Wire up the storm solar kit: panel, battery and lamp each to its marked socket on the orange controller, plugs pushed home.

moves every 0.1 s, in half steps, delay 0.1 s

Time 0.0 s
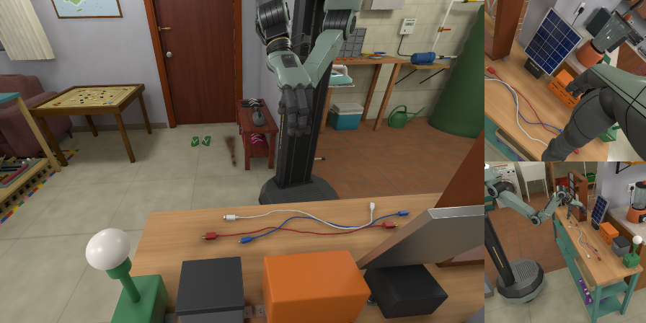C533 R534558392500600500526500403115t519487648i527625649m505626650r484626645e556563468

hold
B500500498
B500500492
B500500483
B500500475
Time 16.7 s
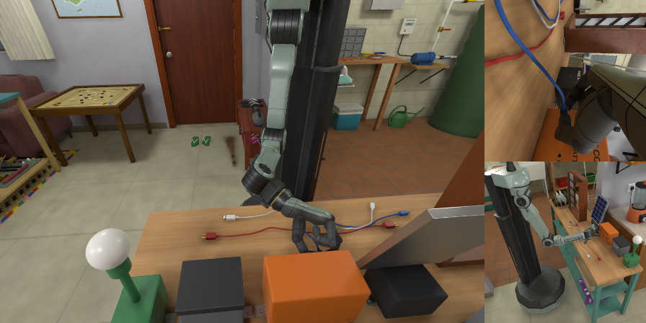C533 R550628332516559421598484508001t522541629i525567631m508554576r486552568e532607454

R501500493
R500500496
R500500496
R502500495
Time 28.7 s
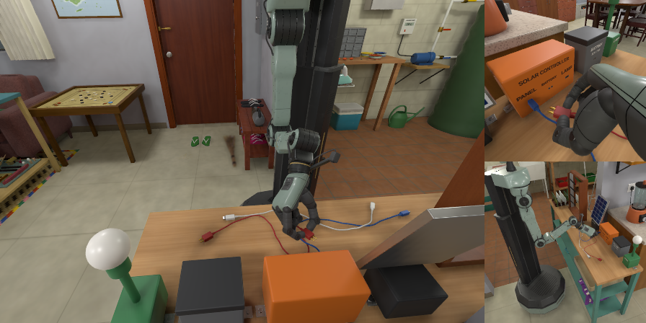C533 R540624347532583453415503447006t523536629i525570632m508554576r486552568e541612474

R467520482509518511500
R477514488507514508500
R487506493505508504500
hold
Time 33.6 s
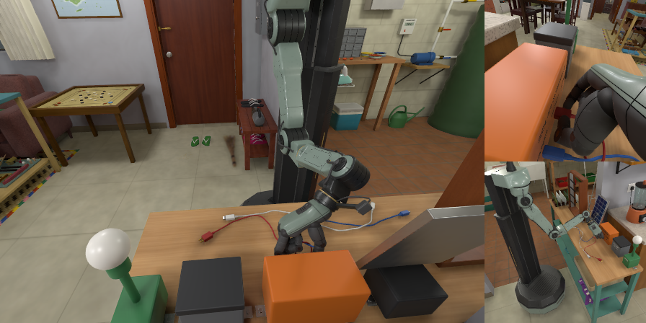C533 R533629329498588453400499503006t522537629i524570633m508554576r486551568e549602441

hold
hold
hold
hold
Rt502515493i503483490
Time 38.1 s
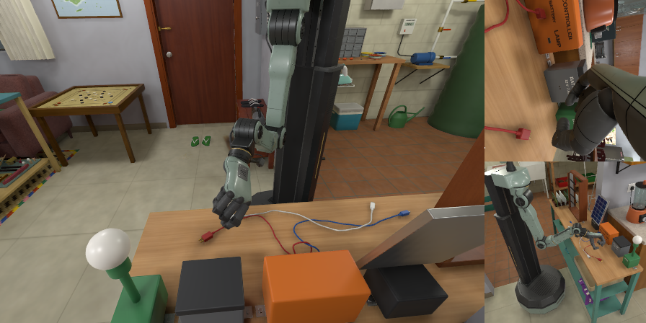C533 R482615355439572467538490408015t522532629i523580630m508552589r486549580e534611471

R475518512487472519500
R477518513489474518500
R479520512490478515500
R481522511490484510500
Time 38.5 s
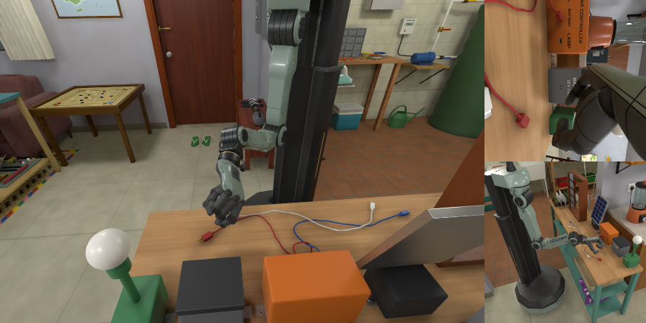C533 R477618357439562451555489417015t522532629i523580630m508552589r486549580e535612476

R483524510492488507500
R488516507
hold
R500500500501500502500
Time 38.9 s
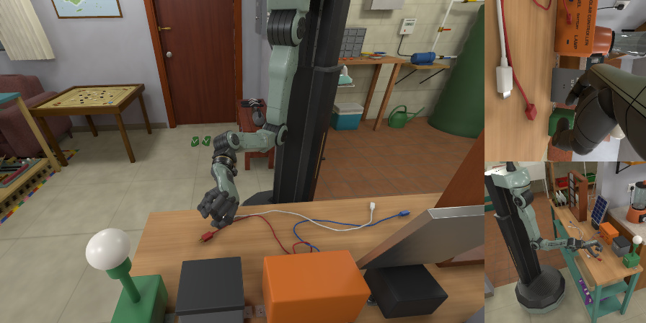C533 R474621359440557443561487422015t522532629i523580630m508552589r486549580e536612479

R502500499
R500504500
R496528497
R490552494
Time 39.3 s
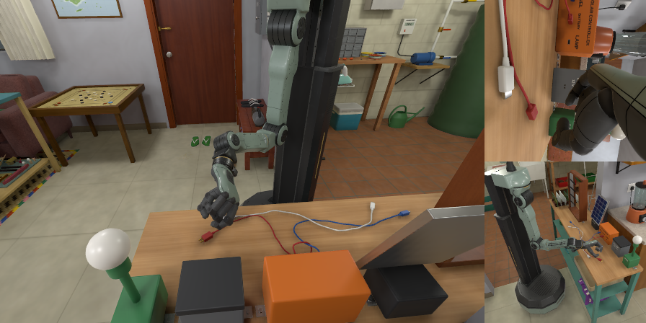C533 R474622358440557444562488422015t522532629i523580630m508552589r486549580e536612479

R490560494
R494556497
R497544499
R498530501
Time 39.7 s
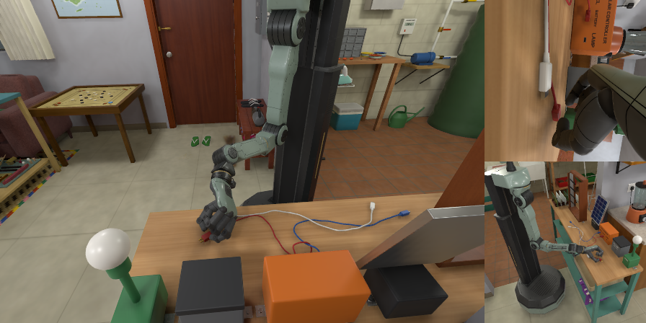C533 R472636357440557444562488422015t522532629i523580630m508552589r486549580e537612480

R498516501
hold
Rt502499501
hold
Rt502499501i500498500
Rt502503501i501495500
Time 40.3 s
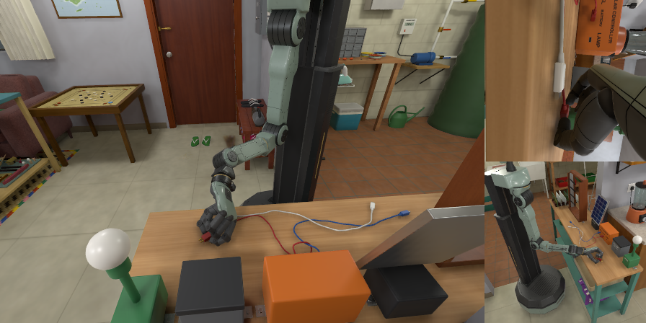C533 R472638358440557444562488422014t521534628i523580630m508552589r486549580e537612480

Rt502504501
Ri501495500
Rt502503500i500495500
Ri500495500
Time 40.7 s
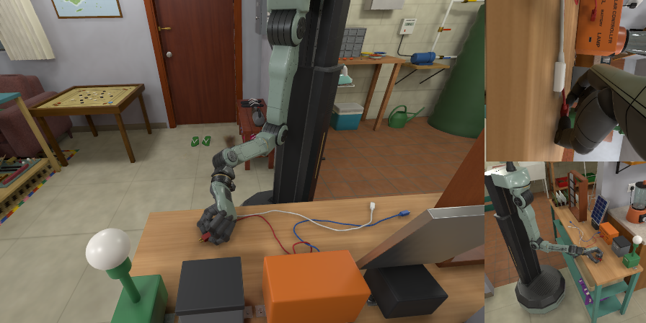C533 R472638358440557444562488422008t521536629i524574630m508552589r486549580e537612480

Rt502499500i500500499
Rt502501499i500498498m500500499r500500499
Rt502503498i501496497m500500496r500500496
Rt503504498
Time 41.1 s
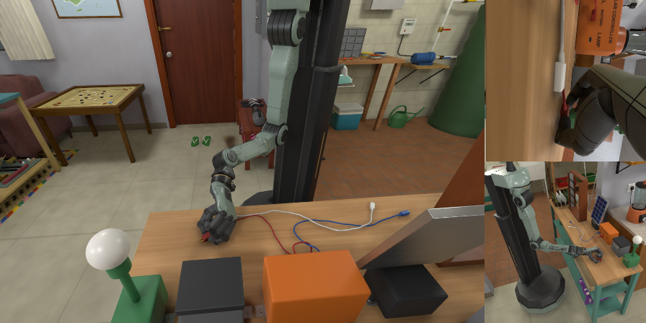C533 R472638357440557444562488422007t520537628i524572630m508552588r486549579e537612480

Rt502505499i501495499m500500496r500500496
Rt502504499m500500496r500500497
Ri501494498m500500496r500500497
Rt502505499m500500496r500501497
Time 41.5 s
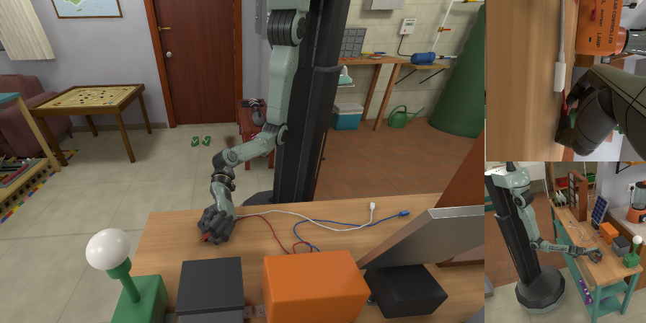C533 R472638357440557444562488422006t521538628i524572630m508553583r487549574e537612480

hold
R502500499m500500496r500501497
R502490499
R502476499500498500500m500501497r500501497
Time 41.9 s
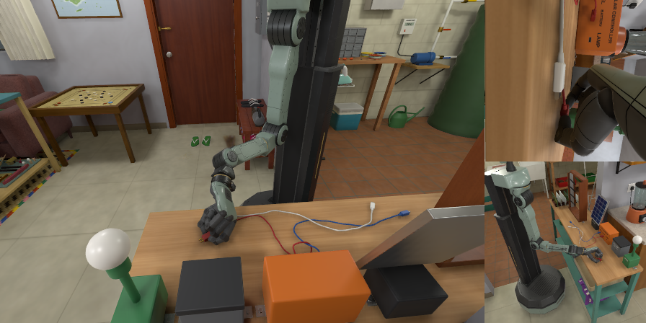C533 R472637357440557444562488422006t522537628i524572630m508553577r486550570e537612480

R501466497501490502500t500503499i500496499
R501466493502480503500t500502499i500497499m500501500r500501500
R505468484502474503500m500500503r500500502
R509470475504470503500
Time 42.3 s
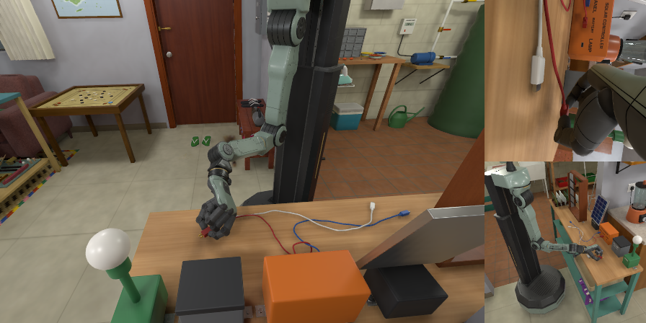C533 R473630356445556438570490429006t522537628i524572631m508554576r486551569e535612478

R512472468504466503500t501503499i501496498
R513476463503464505500t500504499i501495498m500500499r500500499
R514480460503466505500m500500498
R514482460504466503500t500505498i501494497r500501498
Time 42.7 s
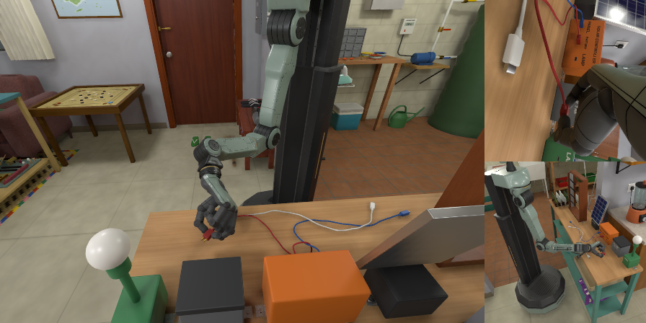C533 R476625348460556427586494449006t522537628i524572631m508553578r486551569e526610468

R516486459504466503500m500501498
R515488462502468503500
R513490465502470503500
R512492468502474503500
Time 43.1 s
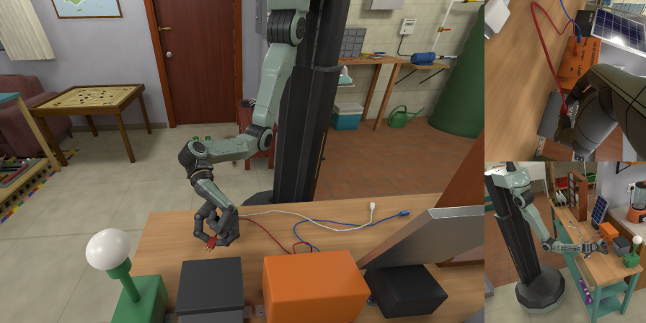C533 R481621338480557420597498475007t521537628i524571630m508554576r486552568e515604453

R509492475502480503500
R507494480503484501500i501495498r500500499
R504498491503490501500t500503499i500497498
R501500497t500502500i500497499m500499502r500499502
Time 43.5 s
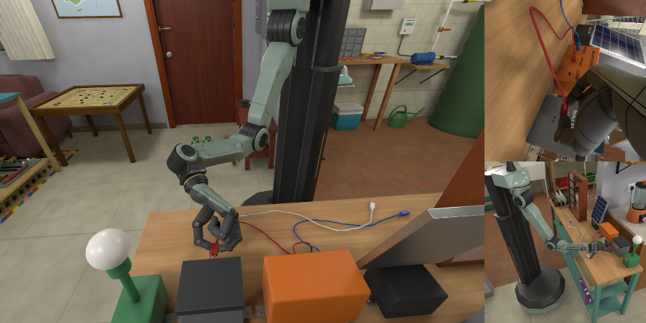C533 R483620333489558419599500487007t521537628i524572631m508554576r486552567e510600447

Rm500499503r500499503
Rt500502499m500499504r500499503
Rr500499502
R500502500t500504498i501496498m500500502r500499502
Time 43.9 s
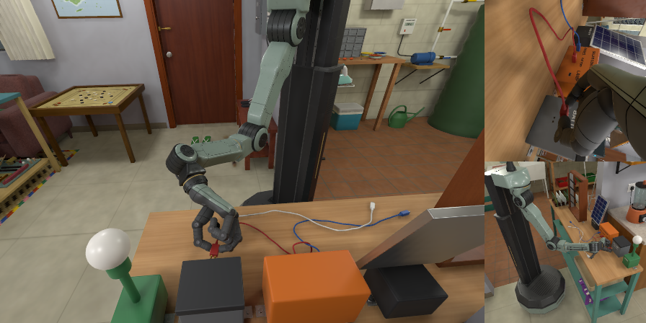C533 R483620333490558419599500487007t521537629i524572631m508553579r486550570e510600447

R500510496500494496500t501507497i502493496r500500501
R499518489501484493500t501511495i502489494m500500499r500501499
R496522484502480492500m500500497r500501497
R497524483504480491500t501512496i502487494
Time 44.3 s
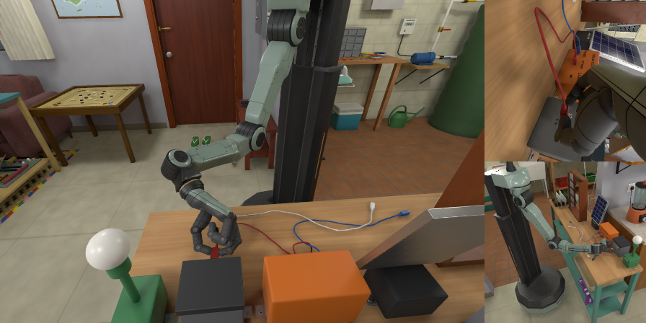C533 R483624331500558419600496497006t521538628i524571630m508553579r486551570e506596442

R497520483502482492500t501511496i502488494m500501497r500501498
R497514483502484495500t502512495
R501508486503490496500t502511496r500501499
R501502486501494497500t502514494i503486492
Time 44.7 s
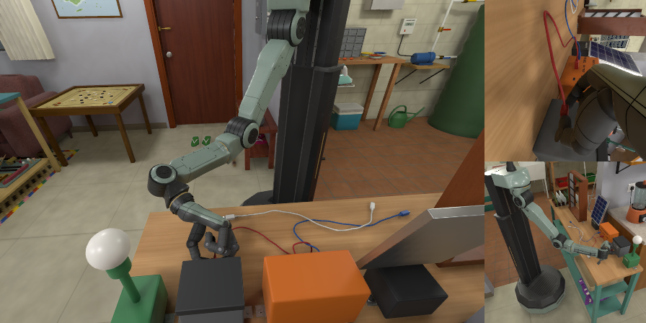C533 R483628328512559420599491509006t521537628i524571631m508554576r486552568e499588434

R501500490t502513495i503487493m500500499r500500499
R501500493t501511496i502489494
R501500493
R501500493
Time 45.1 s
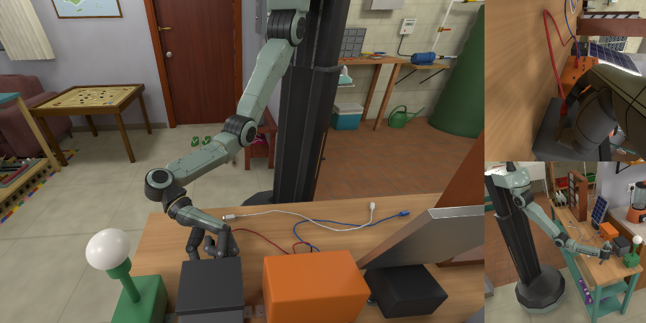C533 R483628326514559420599490510006t521538628i524571631m508554575r486552567e498586432

R501500493
R501500493t502514494i503486492
R501500490t502516493i503484491
R501500486t503518491i504482489
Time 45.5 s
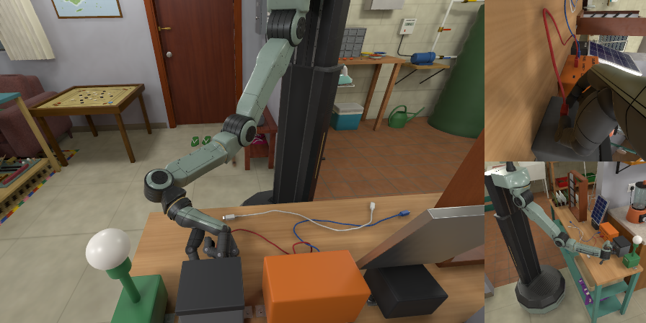C533 R483628325514559421599490510006t521538628i524571631m508554575r486552567e498585431

R501500486t503521490i505480488
R499500487t503523489i505478486
R500500488t503524488i505477485
hold
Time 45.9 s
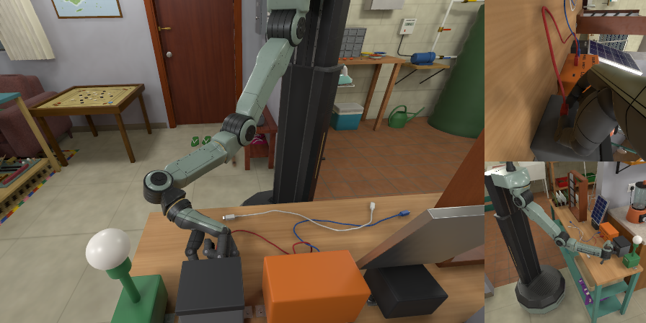C533 R483628324514559421599490510006t522538628i524571631m508554575r486552567e497584430

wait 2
R500502488
R500502484
R501502481
R502502478
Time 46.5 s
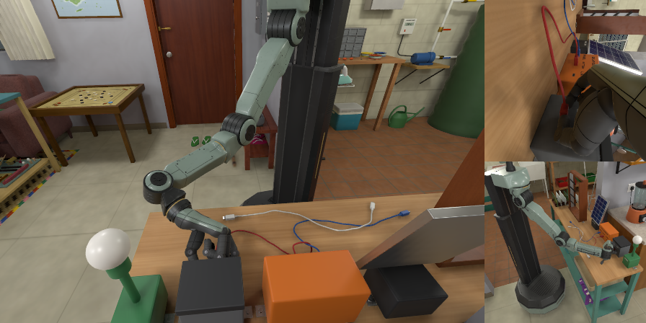C533 R483627323514559421599490510006t522538628i525571630m508554575r486552567e497584429

R501502474
R502502471
hold
hold
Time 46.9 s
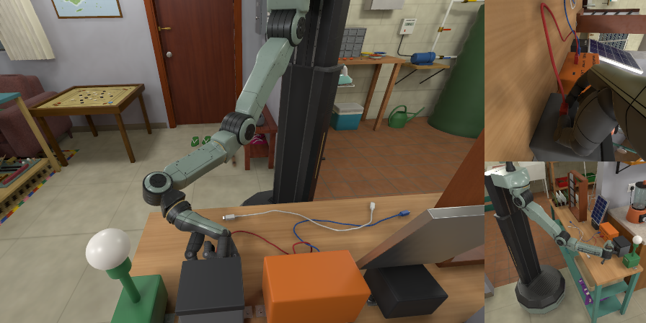C533 R484628322514559421599490510006t523538628i525571630m508554575r486552567e497583428

R499500487
R501500493
R499500498
R499500503
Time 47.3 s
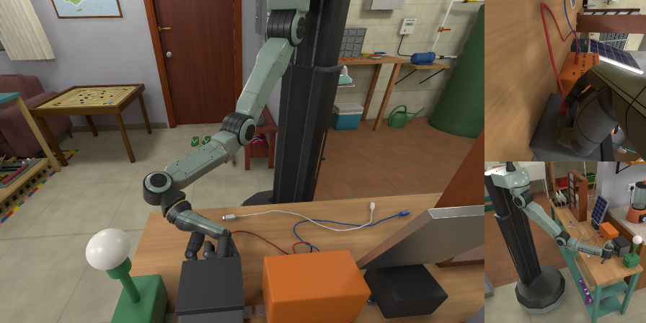C533 R484628322514559420599490510006t522538628i525571631m508554575r486552567e497584429

R499500503
Rt503524487
hold
Rt503521489i503480488
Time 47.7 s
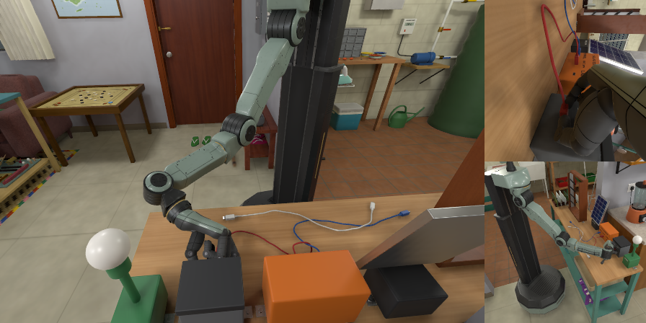C533 R484628323514559420599490510006t522538628i525571631m508554575r486552567e497584429

Rt502514494i502486493m500500499r500500499
Rt501505498i500495498
R500500500t499500500i499500500m500500501r500500501
R501498497t500499500i500501500m500500501r500500501
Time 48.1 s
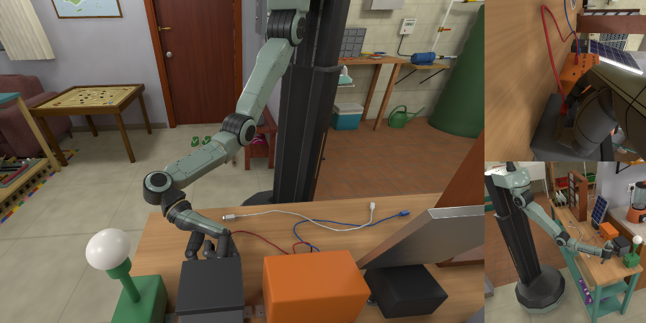C533 R483628323514559421599490510007t522537629i525572631m508554576r486552567e497584429

R501498497t500499500
R501490502t500499500i500501500
R500482509t500496500i500503499
R498474522500504500500t500494500i499508499m500499504r500499503
R500472532500510500500t500496500i499506500m500498508r500499506
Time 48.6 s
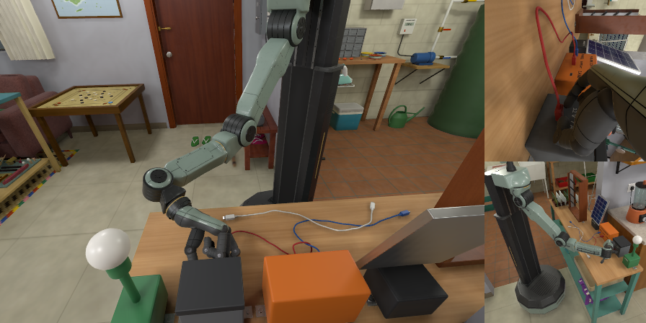C533 R483624325513559420599491509013t522533629i524576631m508554577r487551568e499586432

R502474536500520500500t500500499i499503500m500498509r500499506
R505480534500528500500t500502500m499500507r500499506
R506484531499532498500t500502500m499500506r500499505
R505486534497534499500r500498505
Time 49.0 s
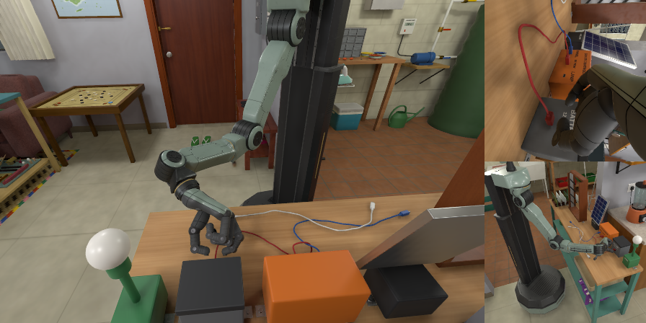C533 R483619332497560420599491489014t522533629i523579631m508552587r487550576e507597444

R504486536497534499500
R506486536497534499500
R508488535498534501500
R511490535500534500500
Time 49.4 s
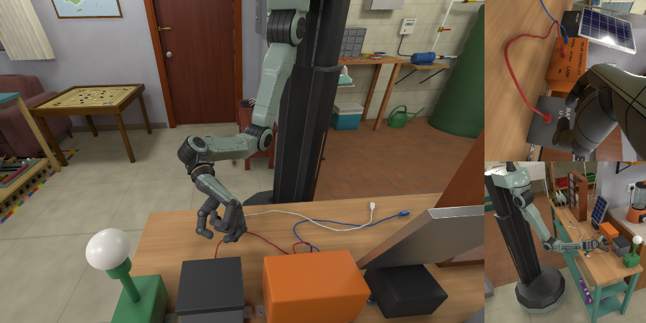C533 R484616340475559423593490463013t522533629i523579631m507552589r487548579e519606458

R511492535500536500500
R511492535498536501500
R511492535498534501500
R512494534498534501500
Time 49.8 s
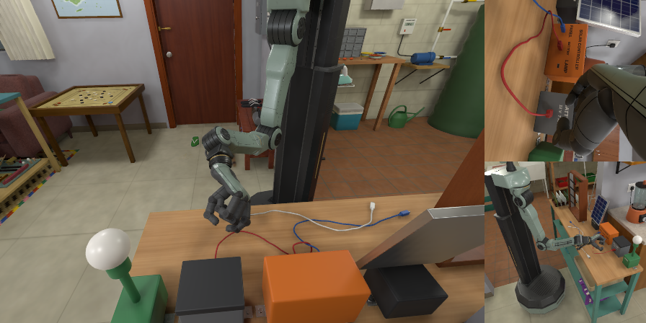C533 R485614348458559431581490442013t522533629i523579631m507552589r487548579e527610467

R512494534498534501500
R512494534498534501500
R512496534498536501500
R512498534498536501500
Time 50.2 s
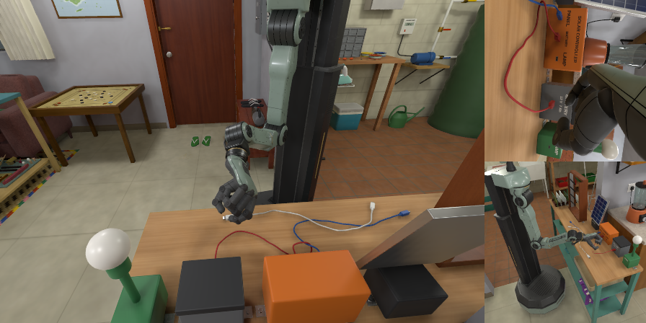C533 R487613356441558444563490423013t522533629i523579631m507552589r487548579e537612478

R512500534498534501500
R511504533500534500500
R510508531500534500500
R510510529498534501500
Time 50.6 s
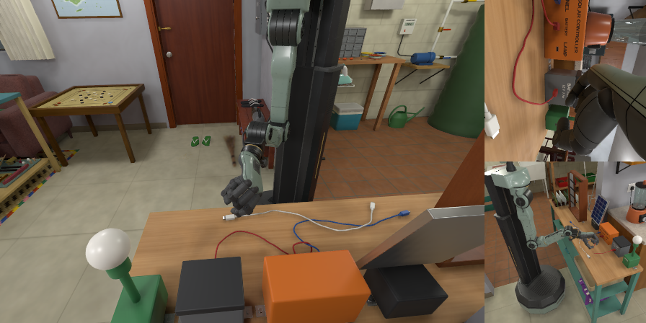C533 R489613364428558462540489409013t522533629i523579631m507552589r487548579e542612487

R508512530498534501500
R507516528500534500500
R505520525500532500500
R505520520500528500500
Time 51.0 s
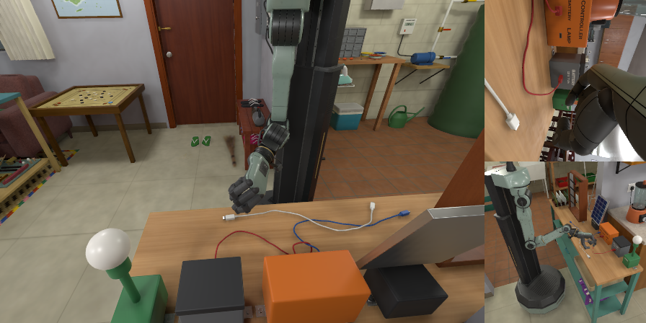C533 R491617372420557483512488401013t522533629i523579631m507552589r487548579e542612492

R504522519500522500500
R502524520499514503500
R501518513501508502500
R500506504
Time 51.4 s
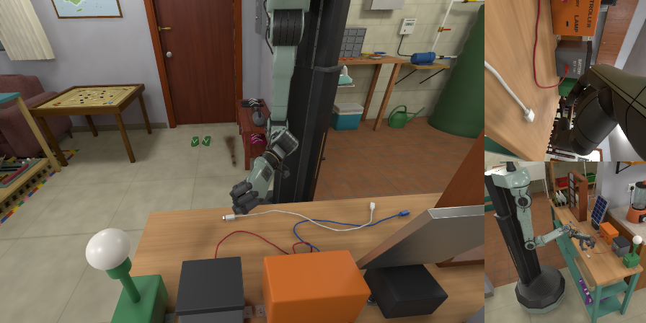C533 R491621377418557492501488401013t522533629i523579631m507552589r487548579e541612494

hold
hold
R490526503500490500500
R483554507500480500500
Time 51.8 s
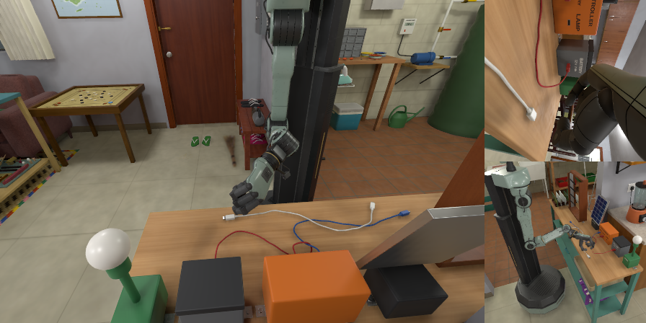C533 R491624377418557491503488401013t522533629i523579631m507552589r487548579e542612495

R484562509499478498500
R487556505499482498500
R492546502500490500500
R498532501
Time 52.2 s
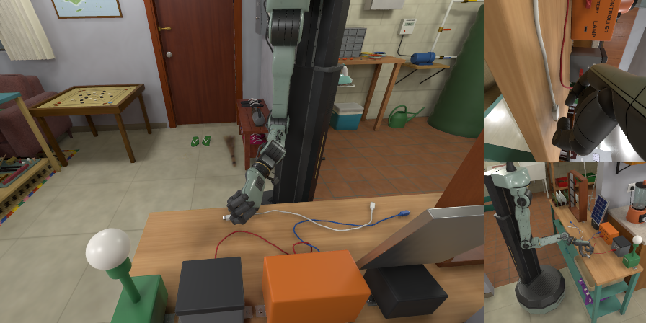C533 R488635377420557481515488402013t522533629i523579631m507552589r487548579e544611501

R501516502500498500500
R501506502
hold
Rt503499501
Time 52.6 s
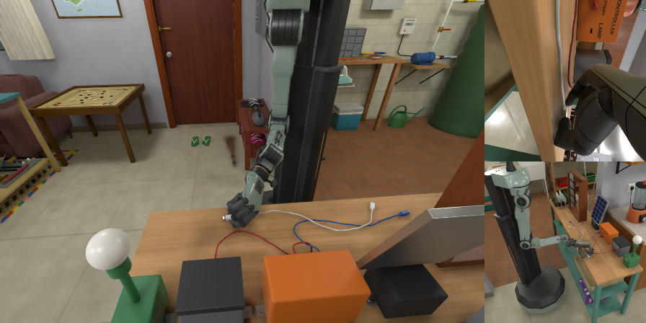C533 R488638377420557480517488402013t520534628i523579631m507552589r487548579e545611502

Rt503500501i500498500
Rt502504501i500495500
hold
Ri501495500
Rt502502500i500495500
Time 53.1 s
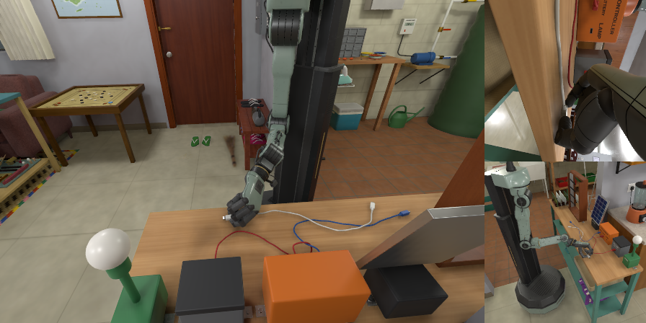C533 R488638378421557480517488402008t520537629i524575631m507552589r487548579e545611502

Rt502502500i500495500
Rt502502500i500495500
Rt502498500i500499499
Rt502500499i500498498
Rt502503498i501496497m501500497r500501497
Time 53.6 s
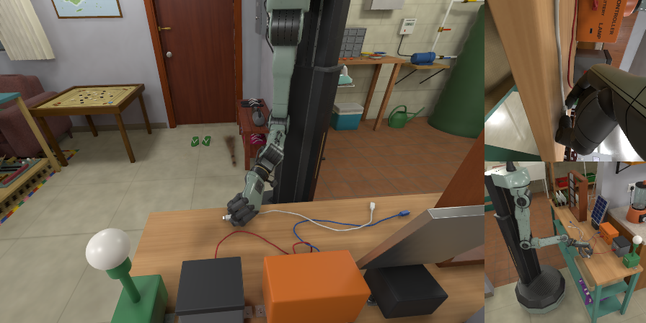C533 R488638377421557479517488402005t520538628i524571631m507552589r487548579e545611502

Rt503505499i501495498m501500496r500500496
Rm500500496
Rt502505499i501495498m500500496r500500497
Ri501494498m500500496r500500497
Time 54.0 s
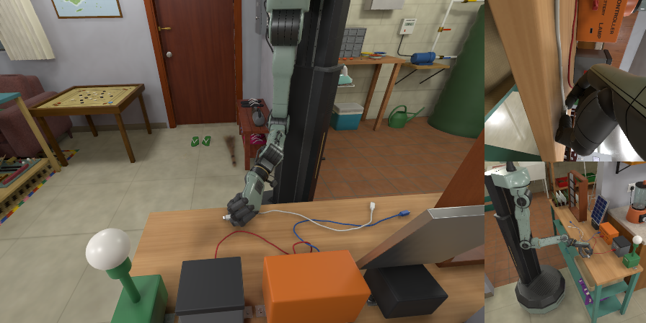C533 R488638377421557479517488402004t521538628i524570630m508552585r487548576e545611502

Rm500500496r500500497
R500500500t502505499m500500496r500501497
R500488500500498500500m500500496r500501497
R500476500500496500500
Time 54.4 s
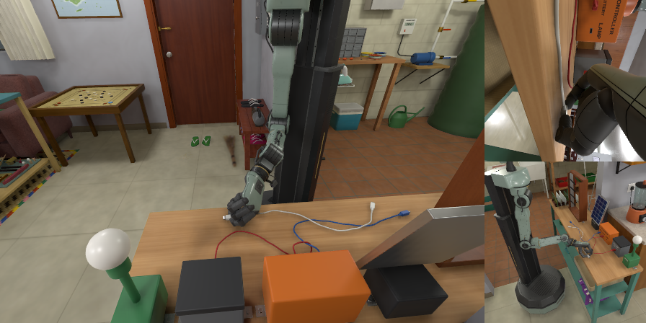C533 R488638377421557480517488402003t521539628i524570631m508552580r487549572e545611502

R503466496500488500500t501504499i501496498m500501498r500501497
R508462491501478502500t500502499i500497499r500502498
R514464480501472502500t500503499m500501501r500501500
R523468471501466502500
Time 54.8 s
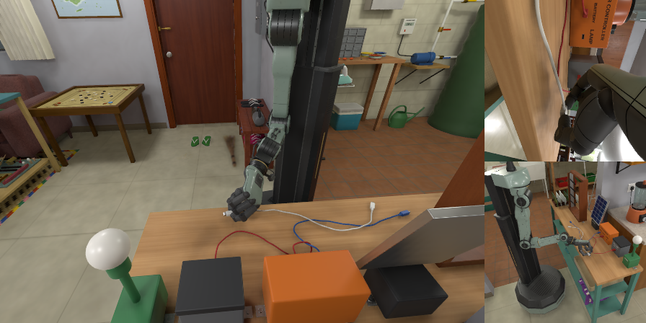C533 R489631376423557472526489404004t522538628i524570631m508553577r487551568e546611503

R526474465501464502500t501504498i501496498
R529482461503464501500t501505498i501495497m500500499r500500499
R530486460503464501500r500501499
R530488460501462502500t501506498i501494497m500501498
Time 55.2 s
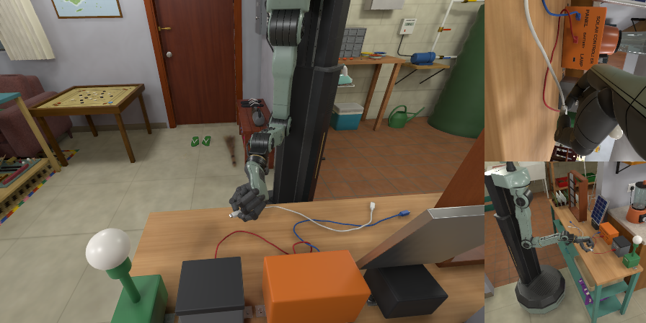C533 R496625367433556451554491416004t522538628i524570631m508553577r487551569e545612496

R529492458501462502500r500501499
R531494457503462501500
R529494458503462501500t500506498
R528494457503462501500
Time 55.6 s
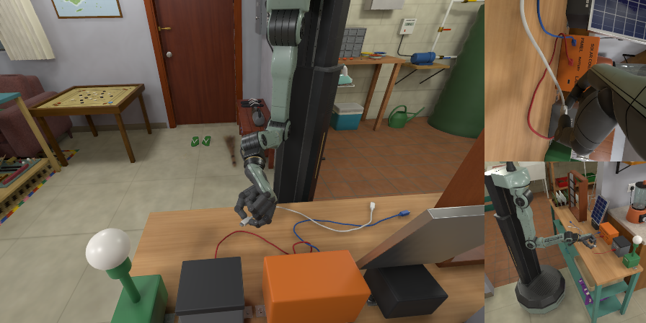C533 R502623358447556437573493432005t522538628i524570631m508554576r487552568e542612489

R528494457503464501500
R528494457503464501500
R528494457501464502500
R529494458503464501500
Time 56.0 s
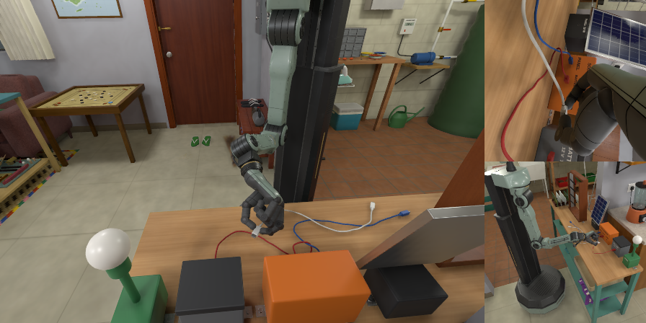C533 R510621348466556425589495455004t521539628i524570631m508554576r487552568e536612476

R527496462503466501500
R522496465503472501500
R517496472502478499500
R512496480500482500500t501505498i501495498
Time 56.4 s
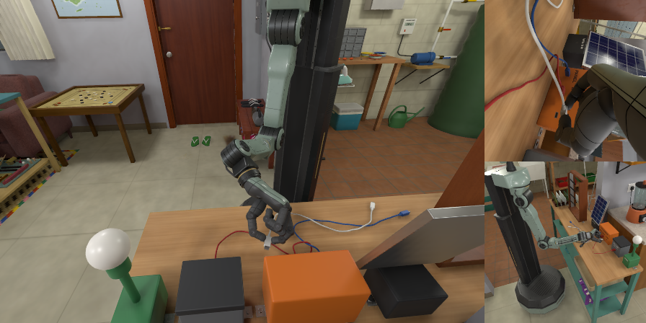C533 R516620339484557419598497479004t521539628i524570631m508554576r487552568e530609463

R506498490500490500500t501503499i501497499
Rt500502499m500499502r500499502
Rm500499503
Rm500499503r500499503
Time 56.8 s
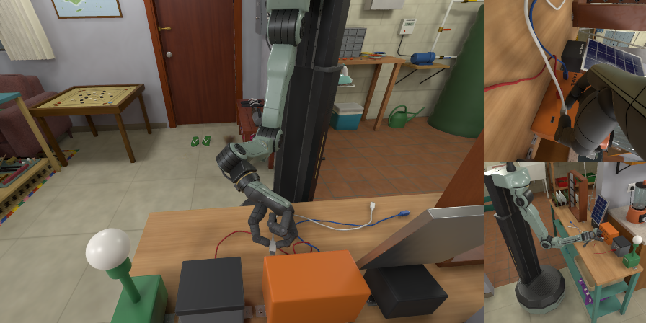C533 R518620336491557418599496487005t521538628i525570631m508554576r487552568e528608458

R500502500500498500500m500500502r500499502
R500510496501492497500
R499518489502486495500
R498524485502482492500
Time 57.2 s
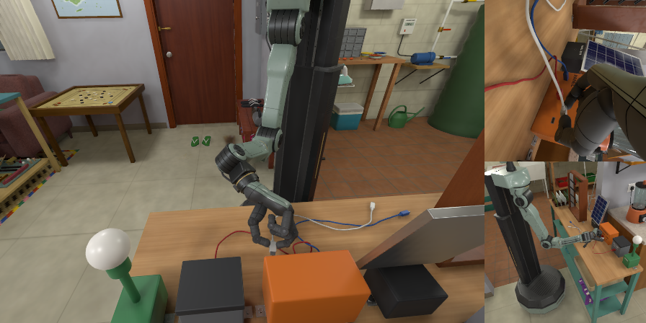C533 R519621335494557418599496490004t521538628i525570631m508553579r487550571e527607457

R497526483502480492500
R497522483503482494500
R498514485502486495500
R501508486500490496500
